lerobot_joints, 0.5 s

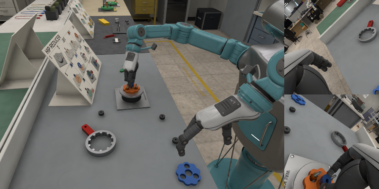R joints 117 47 -92 74 117 -67 -36, 640 -244 939, 0 1 -100, 50 87 1, 9, tips 16 29 124, 16 63 126, 7 44 64. L joints 125 52 -72 111 81 -97 57, 540 232 1061, 1 0 -100, -100 0 -1, 96, tips 15 12 123, 21 -106 124, 4 -106 125. Torso joints 155. Base. Camera 750 490 1409, -18 -79 -58, -98 19 3
{"right_j1.pos": 116.9, "right_j2.pos": 47.1, "right_j3.pos": -91.9, "right_j4.pos": 73.6, "right_j5.pos": 116.8, "right_j6.pos": -66.8, "right_j7.pos": -36.2, "right_grip.pos": 9, "right_thumb_x.pos": 15.6, "right_thumb_y.pos": 29.5, "right_thumb_z.pos": 124.1, "right_index_x.pos": 15.5, "right_index_y.pos": 62.9, "right_index_z.pos": 125.6, "right_middle_x.pos": 6.6, "right_middle_y.pos": 44.1, "right_middle_z.pos": 64.1, "left_j1.pos": 124.9, "left_j2.pos": 52.3, "left_j3.pos": -72.0, "left_j4.pos": 111.2, "left_j5.pos": 80.5, "left_j6.pos": -96.8, "left_j7.pos": 56.6, "left_grip.pos": 100, "left_thumb_x.pos": 15.2, "left_thumb_y.pos": 12.0, "left_thumb_z.pos": 123.1, "left_index_x.pos": 21.2, "left_index_y.pos": -105.7, "left_index_z.pos": 124.2, "left_middle_x.pos": 4.1, "left_middle_y.pos": -106.2, "left_middle_z.pos": 125.3, "t1.pos": 155.0, "forward.pos": 0.0, "left.pos": 0.0, "turn_left.pos": 0.0}

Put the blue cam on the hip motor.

{"right_j1.pos": 116.3, "right_j2.pos": 47.1, "right_j3.pos": -92.0, "right_j4.pos": 74.1, "right_j5.pos": 116.3, "right_j6.pos": -66.5, "right_j7.pos": -36.5, "right_grip.pos": 0, "right_thumb_x.pos": 15.9, "right_thumb_y.pos": 35.0, "right_thumb_z.pos": 122.7, "right_index_x.pos": 16.3, "right_index_y.pos": 57.4, "right_index_z.pos": 124.0, "right_middle_x.pos": 6.5, "right_middle_y.pos": 44.1, "right_middle_z.pos": 64.0, "left_j1.pos": 124.9, "left_j2.pos": 52.3, "left_j3.pos": -72.1, "left_j4.pos": 111.1, "left_j5.pos": 80.5, "left_j6.pos": -96.8, "left_j7.pos": 56.6, "left_grip.pos": 100, "left_thumb_x.pos": 15.2, "left_thumb_y.pos": 12.0, "left_thumb_z.pos": 123.1, "left_index_x.pos": 21.2, "left_index_y.pos": -105.7, "left_index_z.pos": 124.2, "left_middle_x.pos": 4.1, "left_middle_y.pos": -106.2, "left_middle_z.pos": 125.3, "t1.pos": 155.0, "forward.pos": 0.0, "left.pos": 0.0, "turn_left.pos": 0.0}
